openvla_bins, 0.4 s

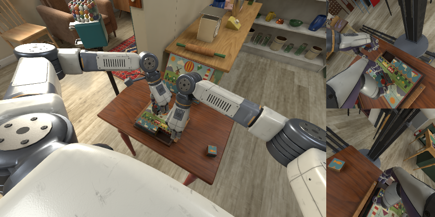R 74 89 602, 9 43 90, -44 83 -35, 47, tips 15 16 125, 23 78 126, 6 78 126, -10 40 66, -21 39 59. L -26 -4 652, -13 46 88, -66 -70 27, 34, tips 15 -22 124, 24 -71 125, 6 -71 125, -10 -42 56, -22 -42 51. Camera 629, 0 -59 -81

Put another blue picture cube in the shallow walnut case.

199 161 110 104 101 106 126 128 128 128 128 128 128 128 128 128 128 128 128 128 128 128 148 188 97 127 104 92 52 128 128 128 128 128 128 128 128 128 128 127 127 128 128 128
